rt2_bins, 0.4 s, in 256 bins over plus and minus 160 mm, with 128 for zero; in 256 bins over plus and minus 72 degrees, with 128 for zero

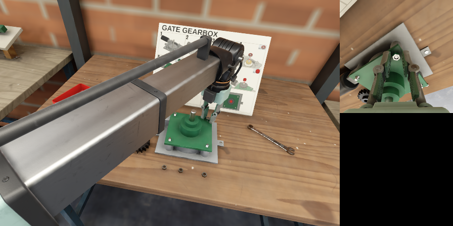R 854 11 66, 0 0 -100, -2 -100 0, 21. Base. Camera 384 -172 512, 59 44 -68, 64 -76 6

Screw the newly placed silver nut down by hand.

0 128 128 128 128 128 217 198 128 128 128
